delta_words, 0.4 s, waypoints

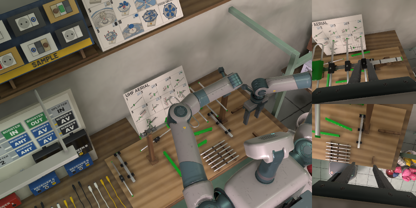R 427 1437 1063, -1 100 1, 84 0 54, 70. L 227 1357 1177, -27 86 44, 85 0 53, 19. Base. Camera 1666, -5 77 64, 100 6 0

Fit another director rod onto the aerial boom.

R left 1 away 1 L down 2 tipright 1 open 15 B500500500
